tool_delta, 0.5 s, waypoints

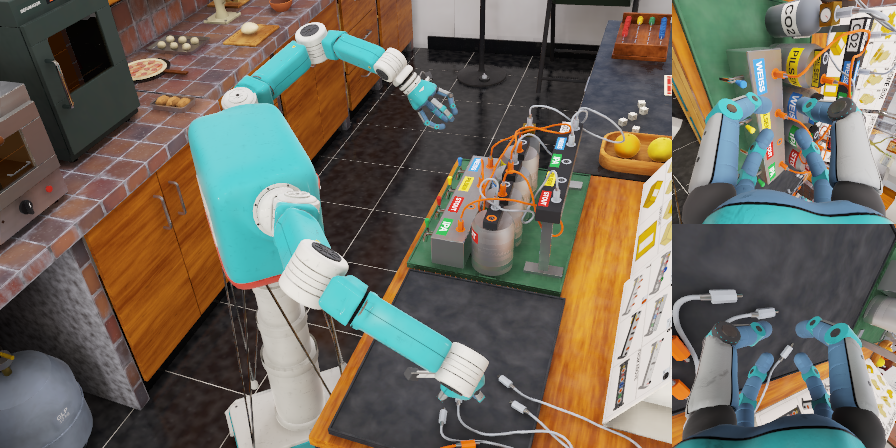R 127 1037 868, 8 81 58, 77 -42 48, 36, tips 0 -25 123, 24 0 123, 0 25 123, -25 0 123. L 208 900 1662, 68 69 -25, 72 -55 43, 36, tips 0 25 123, 25 0 123, 0 -25 123, -25 0 123. Base. Camera 1138, -7 59 80, 99 11 0

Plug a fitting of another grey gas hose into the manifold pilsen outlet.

R492470517492497509501t500500500i500500500m500500500r499500500 L500500500500500500501t500500500i500500500m500500500r500500500 B500500500
